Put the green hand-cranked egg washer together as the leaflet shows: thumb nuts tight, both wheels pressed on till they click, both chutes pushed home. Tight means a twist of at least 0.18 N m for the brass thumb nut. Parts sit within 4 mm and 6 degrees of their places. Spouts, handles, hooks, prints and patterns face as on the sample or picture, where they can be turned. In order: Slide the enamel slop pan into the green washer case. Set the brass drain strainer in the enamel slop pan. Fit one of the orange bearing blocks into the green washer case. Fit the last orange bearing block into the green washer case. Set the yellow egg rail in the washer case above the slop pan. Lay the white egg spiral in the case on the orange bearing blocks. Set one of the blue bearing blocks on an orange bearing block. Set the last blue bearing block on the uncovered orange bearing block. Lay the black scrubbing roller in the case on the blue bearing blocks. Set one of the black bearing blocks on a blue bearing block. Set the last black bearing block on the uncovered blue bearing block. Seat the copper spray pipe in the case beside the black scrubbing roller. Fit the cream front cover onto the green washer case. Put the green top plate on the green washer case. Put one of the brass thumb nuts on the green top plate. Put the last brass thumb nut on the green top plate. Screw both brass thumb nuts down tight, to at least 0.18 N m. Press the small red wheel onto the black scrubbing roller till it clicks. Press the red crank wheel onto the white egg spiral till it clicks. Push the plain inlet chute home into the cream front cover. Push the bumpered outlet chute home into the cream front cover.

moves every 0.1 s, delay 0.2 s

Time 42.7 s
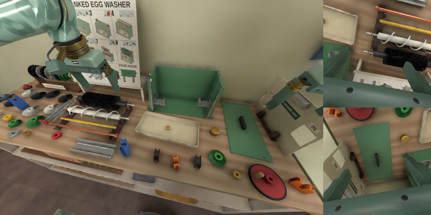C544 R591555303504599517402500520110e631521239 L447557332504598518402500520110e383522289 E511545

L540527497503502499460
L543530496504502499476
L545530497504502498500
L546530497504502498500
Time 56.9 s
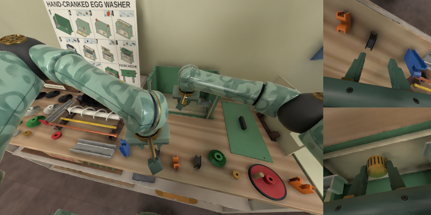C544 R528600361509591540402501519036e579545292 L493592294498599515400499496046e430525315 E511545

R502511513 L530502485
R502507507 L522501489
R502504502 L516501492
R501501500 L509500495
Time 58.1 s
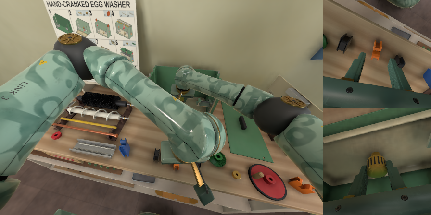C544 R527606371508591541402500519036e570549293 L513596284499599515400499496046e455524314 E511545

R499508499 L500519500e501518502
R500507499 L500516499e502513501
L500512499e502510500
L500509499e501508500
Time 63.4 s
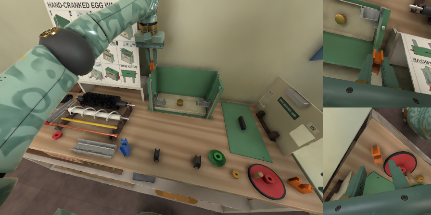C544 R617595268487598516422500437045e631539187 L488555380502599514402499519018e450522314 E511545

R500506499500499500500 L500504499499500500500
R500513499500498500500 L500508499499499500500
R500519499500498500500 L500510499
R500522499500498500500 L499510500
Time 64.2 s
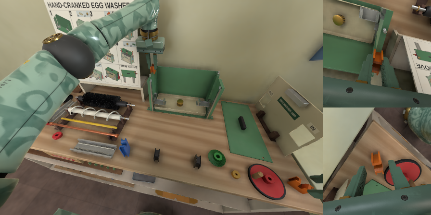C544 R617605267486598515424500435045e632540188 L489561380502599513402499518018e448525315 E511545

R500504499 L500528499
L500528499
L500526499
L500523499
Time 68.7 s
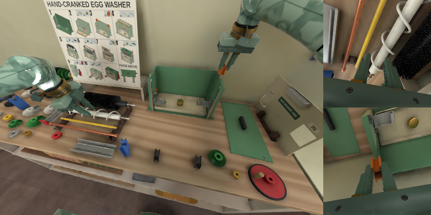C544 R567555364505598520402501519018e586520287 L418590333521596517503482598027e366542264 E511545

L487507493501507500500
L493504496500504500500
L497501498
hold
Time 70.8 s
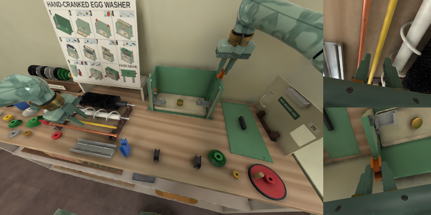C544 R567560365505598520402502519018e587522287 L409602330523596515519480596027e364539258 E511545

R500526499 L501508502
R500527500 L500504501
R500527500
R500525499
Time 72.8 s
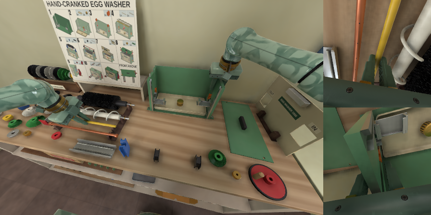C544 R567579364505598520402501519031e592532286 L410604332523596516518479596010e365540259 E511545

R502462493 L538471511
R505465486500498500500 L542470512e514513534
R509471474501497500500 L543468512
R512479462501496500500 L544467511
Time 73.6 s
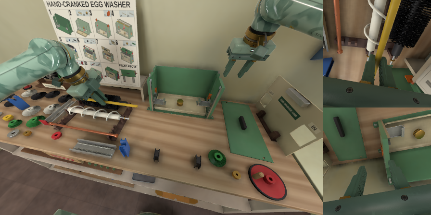C544 R572555349504597522401501513045e605519276 L439579341523596516518479596010e376547284 E511545

R515523453501494500500 L545472512
R514524455501494500500 L546475513
R514525455500494501500 L548479513
R514525455500495501500 L550482513
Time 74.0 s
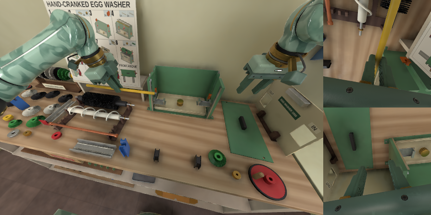C544 R578562329502597525400501505045e621524261 L458566346523596516518479596010e391543299 E511545

R513525456500495500500 L551486514
R512523459500495500500 L551490514
R511520465500495500500 L551494514
R509516471500496500500 L552496514
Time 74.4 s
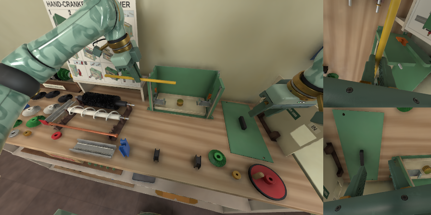C544 R584573311500597526400501497045e632532243 L479559352523596516519480596010e409536311 E511545

R506512478500497500500 L552498515
R504508485 L552498515
R502505491 L550498514
L547498513
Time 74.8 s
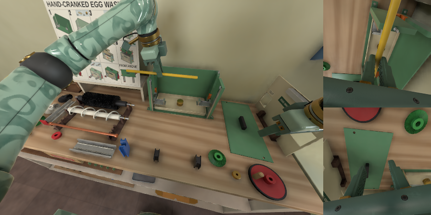C544 R588580299498596527400501491045e636536229 L501557358523596516519480596010e431533316 E511545

L540502512
L531507510
L519511506
R500499499 L508512503
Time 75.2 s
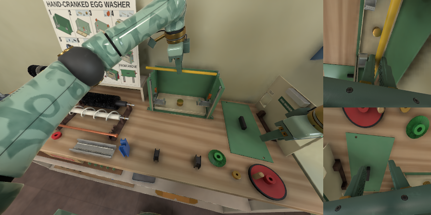C544 R588581296498596527400501490045e636537227 L521556363523596516519480596010e454530315 E511545

L501510502
L500505501
hold
hold
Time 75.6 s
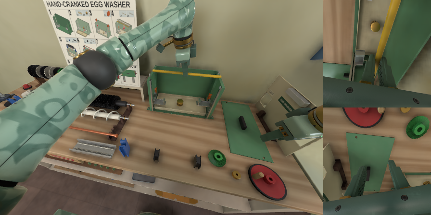C544 R589581296498596527400501490045e636537227 L527561365523596516518479596010e460532314 E511545

hold
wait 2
L498499499
hold
hold
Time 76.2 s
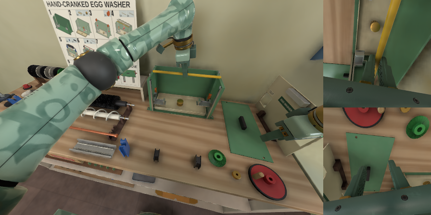C544 R589581296498596527400500490045e636537227 L527561365524596516518479596010e460532314 E511545

hold
L500504500
L499509500
L499512500
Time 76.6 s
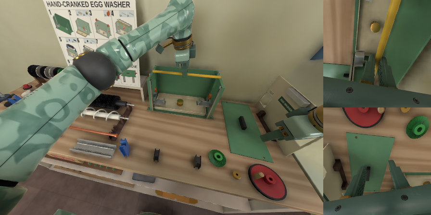C544 R589581296498596527400500490045e636537227 L526561365524596516518479596010e459532314 E511545

L500512499
L500514499
L499518499
L499525500
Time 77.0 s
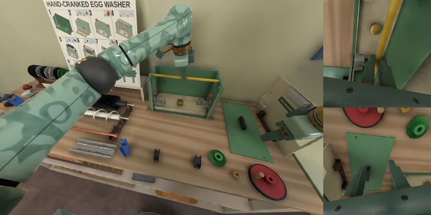C544 R589581296498596527400500490045e636537227 L526567365523596516518479596010e458535315 E511545

L500530500
L500533499
L500534499
L500529499
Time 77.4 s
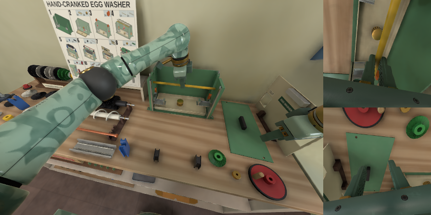C544 R589581296498596527400500490045e636537227 L526578365523596516518479596010e457542315 E511545

L499523499
L499516500
L499512500
L500511499
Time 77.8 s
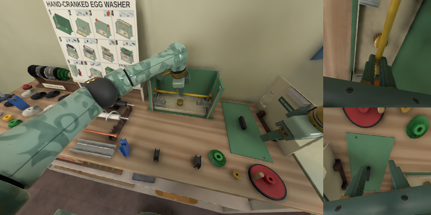C544 R589581296498596527400500490045e636537227 L526590365523596516518479596010e455549315 E511545

L500511499
L500509500
L500508500
L500505499
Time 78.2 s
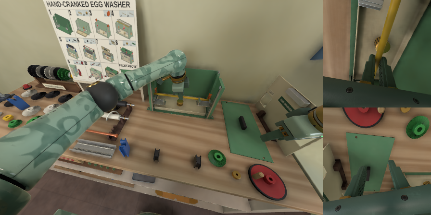C544 R589581296498596527400500490045e636537227 L526595365523596516518479596010e455552315 E511545

hold
hold
L499500499500500500513
hold
L500500500
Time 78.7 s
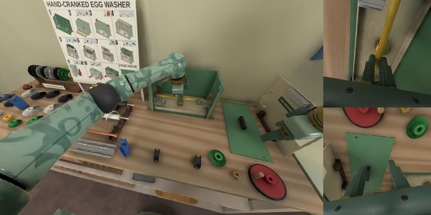C544 R589581296498596527400500490045e636537227 L526597365523596516518479596010e455554314 E511545

hold
L500498499
L499492498
L497486496
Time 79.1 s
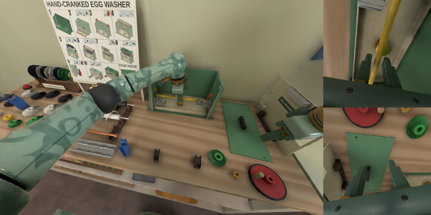C544 R589581296498596527400500490045e636537227 L526597365523596516518479596023e455554314 E511545

L496479491
L494475485500500501500
L487475475500500502500
L477479468501499503500
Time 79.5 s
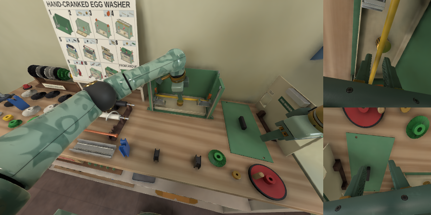C544 R589581296498596527400500490045e636537227 L525592364523596517518479596023e453552315 E511545

L464484471501499504500
L454488478501499504500
L448492483501499504500
L445493487
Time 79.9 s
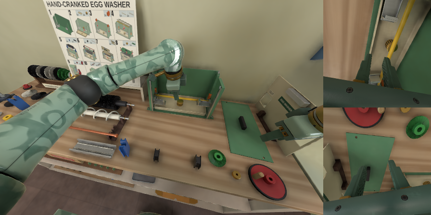C544 R589581296498596527400500490045e636537227 L516583353520596519518477596023e440548317 E511545

L444493489500499503500
L445493489500499504500
L445494489501499504500
L445494489501499504500
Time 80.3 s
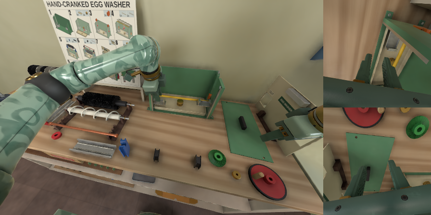C544 R589581296498596527400500490045e636537227 L494579347516596522517476595023e418545314 E511545

L445494490501499504500
L445494490500499504500
L448494490500499504500
L452494491501500503500
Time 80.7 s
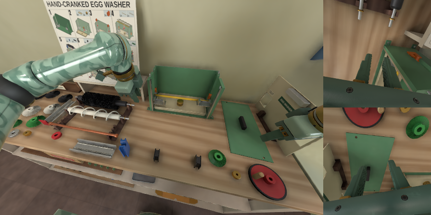C544 R589581296498596527400500490045e636537227 L471577342511596524517474595023e399542306 E511545

L460495493501500503500
L468496494
L477497496500499502500
L485498497
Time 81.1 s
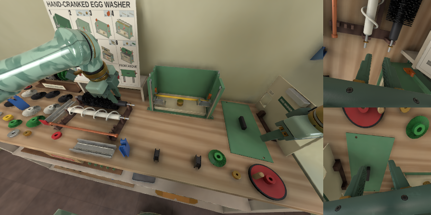C544 R589581296498596527400500490045e636537227 L451574339506596526518474595023e385541294 E511545

L492499498
hold
hold
hold
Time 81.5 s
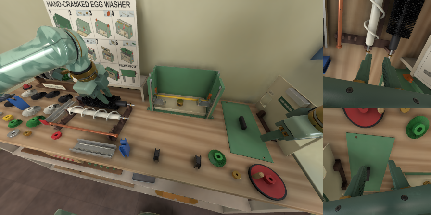C544 R589581296498596527400500490045e636537227 L444573337505597526518474595023e380540289 E511545

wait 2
B501506500
B501516500
B502528499
B503539499
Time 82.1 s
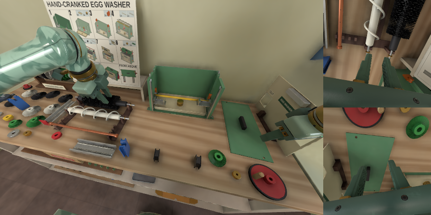C544 R588581296498596527400500490045e636537227 L443573337504597526518474595023e380540290 E511545

B504548499
B505554500
B505559500
B505563499
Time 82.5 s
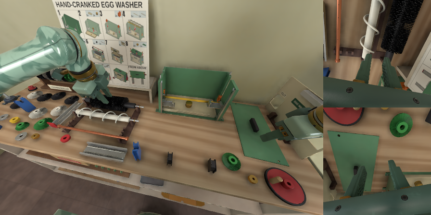C544 R588581296498596527400500490045e636537227 L444573337504597526518474595023e380540290 E511545

B505564499
B505561499
B505557499
B505551499
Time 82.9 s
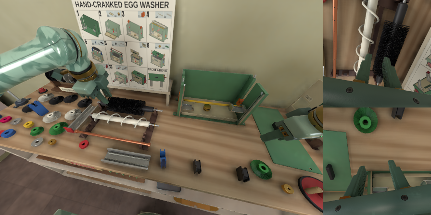C544 R589581296498596527400501490045e637537227 L444574337505597526518474595023e381540289 E511545

B504543500
B503533500
B501522500
B500511500
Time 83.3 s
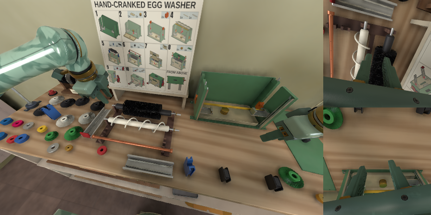C544 R589581296498596526400501490045e637537226 L444574337505597525517474595023e381540289 E511545

hold
hold
hold
hold
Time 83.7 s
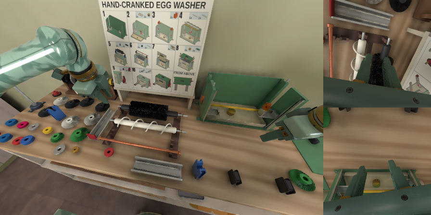C544 R589581296498596527400501490045e637537227 L444574337505597526518474595023e381540290 E511545

R492500501500498500508
R485501503500495499500
R476502506500492499500
R468503509499489498500
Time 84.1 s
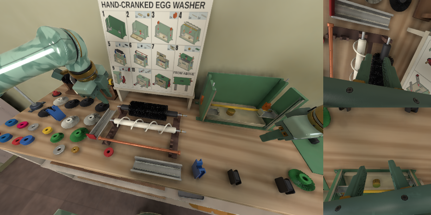C544 R587581296498596527401500489049e636537228 L444574337505597526518474595023e380540290 E511545

R459504511499486498500
R452505512499484498500
R447505513499483498500
R446505514499482498500
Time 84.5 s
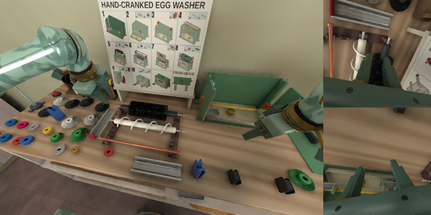C544 R574583300496597525403503474053e633536241 L444574337504597526518474595023e380540290 E511545

R446505514499482498500
R446505514500482498500
R445505514500482498500
R445505514499482498500
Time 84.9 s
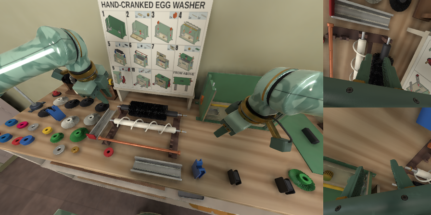C544 R552585306494597522414506450053e621536263 L444574337504597526518474595023e380540289 E511545

R446505514499482498500
R446505514500482498500
R446505514500482498500
R446505514500481498500
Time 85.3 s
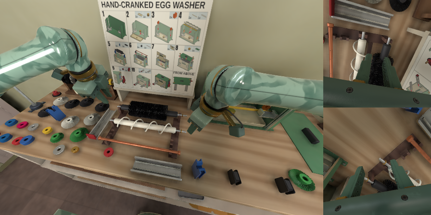C544 R529587312492598518430508429053e603536281 L444574337504597526518474595023e380540289 E511545

R446505514499481498500
R447505514499482498500e446512515
R449505513500483498500e447513510
R453505513500484498500
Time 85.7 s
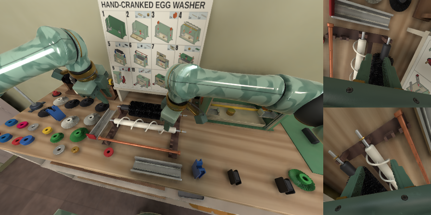C544 R506590318492599514452509413053e580539291 L444574337504597526518474595023e380540289 E511545

R460503511500487499500
R468503509500489499500
R478502507501492499500
R486501505501495500500
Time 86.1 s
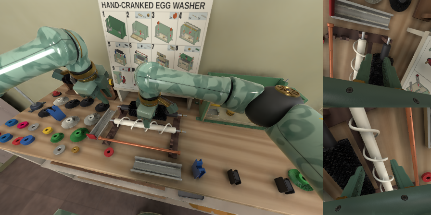C544 R486592323492599511474508404053e559543294 L444574337504597526517474595023e381540290 E511545

hold
R499499500
hold
R500499500
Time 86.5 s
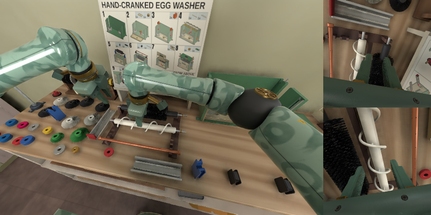C544 R479593325492599510482509402053e551544294 L444574337505597526518474595023e381540289 E511545

R500501500500500500500
R501506501498500500500
R501513501497500501500
R501519501497500501500
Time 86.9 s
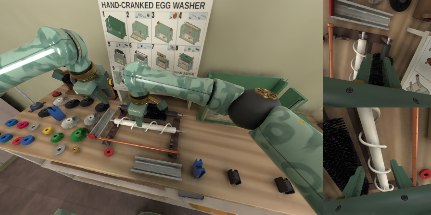C544 R479594325492599510482509402053e551544294 L444574337505597526518474595023e380540289 E511545

R501521501498500500500
R501520501499500500500
R500516500
R501512500
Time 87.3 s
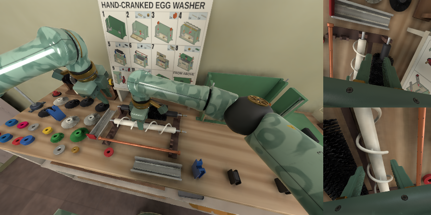C544 R479602326491599506482504402053e550549293 L444574337505597526518474595023e380540289 E511545

R500509500
R500505500
hold
hold
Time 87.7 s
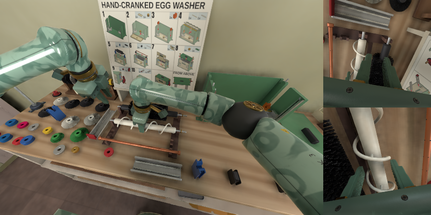C544 R479607326491599506482504402053e550553293 L444574337505597526518474595023e380540289 E511545

R500499500500500500460
R500499500500500500460
R500499499500500500460
R501499499500500500475
L499499499500500500522
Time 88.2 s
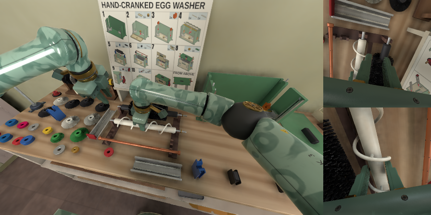C544 R479607326491599506482504402025e550553293 L444574337505597526518474595023e380540289 E511545

L495500499500498499500
R500498500 L490501500500496497500
R500492500 L484501500501493495500
R500484499 L478502500501491494500
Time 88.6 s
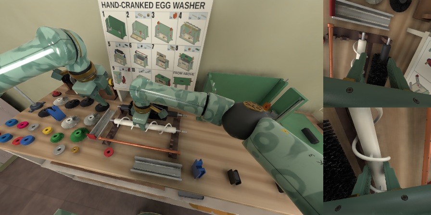C544 R479607326491599506482504402025e550553293 L443574337505597525516474595045e380540289 E511545

R501474499 L471503500501489492500
R503467498501500500500 L466503501501487490500
R507458496 L463503501501486490500
R511452494502500500500 L462504501501485489500
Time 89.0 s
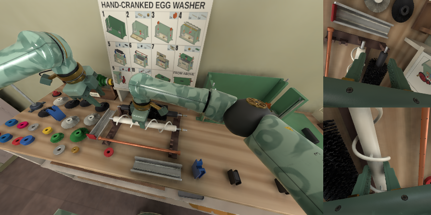C544 R479601326491599506482504402026e551550293 L434575338510596527502472596045e373541279 E511545

R514448493502500500500 L461504501501485489500
R515446492502500499500 L461503501501485489500
R516445492503500499500 L461503501501484489500
R517445492 L461504502501484489500
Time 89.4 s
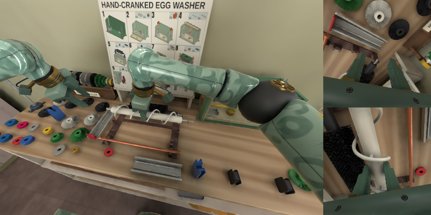C544 R483583324491599508481506402026e556538294 L417577338519593532477473593045e366539263 E511545

R522447494502500500500 L460504502501485490500
R528450496503500500500 L460503502501485490500
R537458500503500499500e529478491 L461503501501485489500e498498482
R544466504503500499500e533487490 L461503501501485489500e499500484
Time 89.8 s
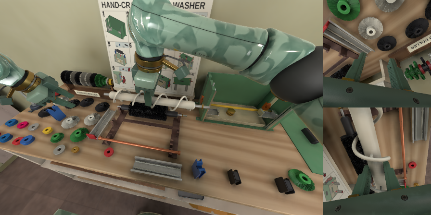C544 R491561321492599512481510402026e563521292 L401579339526589538452478585045e363536250 E511545

R550478508503500499500e538494490 L461503502501485489500e499501486
R554486511503500499500e541500489 L461504502501484490500
R555493513502500499500e540504488 L463503502501485490500
R555497514502500500500 L465503502501487491500
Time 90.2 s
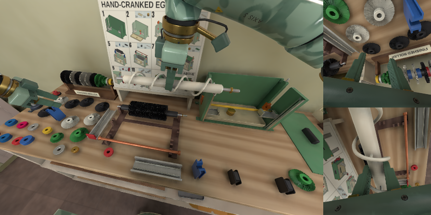C544 R509547323493598516482515403026e577515288 L384580340531583545432487572045e362535243 E511545

R556499514503500499500 L471502501501489493500
R556499513503501499500 L477502500500491494500
R555498513502501499500 L484501500500494496500
R555498514502500499500 L489501500500496497500
